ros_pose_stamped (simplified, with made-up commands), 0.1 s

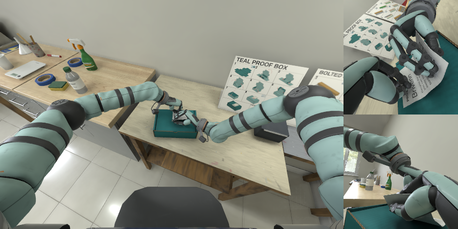R 460 -16 102, 9 87 -48, 74 26 62, 0, tips 13 30 104, 17 40 105, 4 39 105. L 523 -28 81, 3 -14 -99, -21 97 -14, 0, tips 12 -40 100, 21 -41 104, 3 -42 105. Base. Head 0 48. Camera 105 -1 591, 62 0 -78, 0 -100 0
right_pose: {position: {x: 0.4604, y: -0.0157, z: 0.1023}, orientation: {x: -0.369, y: -0.776, z: -0.483, w: 0.170}}
right_gripper: {position: 0.0000}
right_thumb: {thumb_x: 0.0135, thumb_y: 0.0302, thumb_z: 0.1038}
right_index: {index_x: 0.0174, index_y: 0.0402, index_z: 0.1048}
right_middle: {middle_x: 0.0037, middle_y: 0.0389, middle_z: 0.1051}
left_pose: {position: {x: 0.5227, y: -0.0281, z: 0.0806}, orientation: {x: -0.106, y: 0.992, z: -0.071, w: 0.006}}
left_gripper: {position: 0.0000}
left_thumb: {thumb_x: 0.0117, thumb_y: -0.0403, thumb_z: 0.1003}
left_index: {index_x: 0.0206, index_y: -0.0411, index_z: 0.1042}
left_middle: {middle_x: 0.0033, middle_y: -0.0419, middle_z: 0.1050}
base: {forward: 0.0000, left: 0.0000, turn_left: 0.000}
head: {pan: 0.001, tilt: 0.836}

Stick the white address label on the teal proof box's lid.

right_pose: {position: {x: 0.4606, y: -0.0155, z: 0.1022}, orientation: {x: -0.369, y: -0.776, z: -0.483, w: 0.170}}
right_gripper: {position: 0.0006}
right_thumb: {thumb_x: 0.0141, thumb_y: 0.0361, thumb_z: 0.1019}
right_index: {index_x: 0.0170, index_y: 0.0361, index_z: 0.1032}
right_middle: {middle_x: 0.0039, middle_y: 0.0367, middle_z: 0.1040}
left_pose: {position: {x: 0.5231, y: -0.0286, z: 0.0744}, orientation: {x: -0.107, y: 0.992, z: -0.072, w: 0.007}}
left_thumb: {thumb_x: 0.0080, thumb_y: -0.0354, thumb_z: 0.1020}
left_index: {index_x: 0.0203, index_y: -0.0407, index_z: 0.1041}
left_middle: {middle_x: 0.0039, middle_y: -0.0407, middle_z: 0.1038}
head: {pan: 0.004, tilt: 0.836}
